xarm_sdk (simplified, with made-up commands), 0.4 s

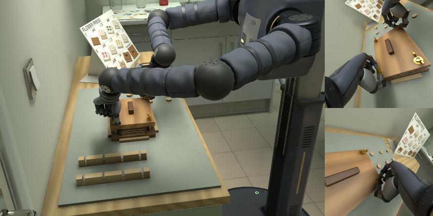R 481 -88 73, 1 0 -100, 52 -85 0, 10, tips 14 30 106, 18 65 108, 6 44 74, -10 40 66, -21 39 60. L 604 74 74, 0 0 -100, -20 98 0, 9, tips 21 -30 106, 17 -66 108, 7 -43 74, -10 -40 66, -22 -39 59. Base. Camera 594 1087 635, -13 -88 -46, -99 17 -3
right.set_servo_cartesian([481.3, -87.8, 72.8, 179.8, -0.2, 31.6])
right.set_gripper_position(88)
right.move_thumb(13.7, 29.6, 106.2)
right.move_index(17.9, 65.1, 108.2)
right.move_middle(5.9, 44.0, 74.2)
right.move_ring(-9.9, 39.9, 66.1)
right.move_little(-21.1, 38.8, 59.6)
left.set_servo_cartesian([603.8, 74.0, 73.7, -179.8, 0.0, -168.5])
left.set_gripper_position(83)
left.move_thumb(21.4, -30.2, 106.4)
left.move_index(17.2, -66.1, 108.3)
left.move_middle(6.6, -43.1, 74.3)
left.move_ring(-9.7, -40.2, 65.9)
left.move_little(-21.5, -39.1, 59.5)
base.move(0.0, 0.0, 0.0)

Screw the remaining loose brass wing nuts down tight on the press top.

right.set_servo_cartesian([480.6, -88.6, 71.8, 179.8, 0.1, 30.3])
right.set_gripper_position(0)
right.move_thumb(18.4, 36.5, 104.1)
right.move_index(18.9, 58.0, 105.1)
right.move_middle(5.9, 44.0, 71.2)
right.move_ring(-9.9, 39.9, 63.1)
right.move_little(-20.6, 38.8, 57.1)
left.set_servo_cartesian([603.9, 73.1, 73.5, -179.9, -0.1, -169.3])
left.set_gripper_position(0)
left.move_thumb(18.1, -36.9, 103.7)
left.move_index(18.8, -57.5, 104.8)
left.move_middle(6.6, -43.2, 70.2)
left.move_ring(-9.7, -40.2, 62.9)
left.move_little(-20.5, -39.1, 56.5)
